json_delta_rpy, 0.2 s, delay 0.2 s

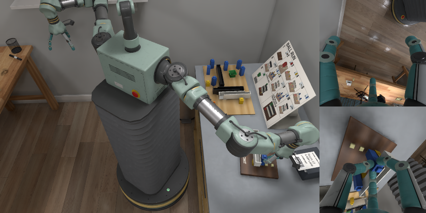R 98 -664 92, -16 33 -93, -41 83 37, 12, tips 0 -5 145, 16 9 146, -17 10 146. L 49 607 280, 0 0 -100, 0 -100 0, 142, tips 0 82 147, 71 -41 147, -71 -41 147. Base. Camera -608 -653 1170, 49 42 -77, 58 -81 -7

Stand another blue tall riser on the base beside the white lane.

{"right": {"position": {"x": -0.1, "y": 0.5, "z": -2.9}, "grip": 0.00}}
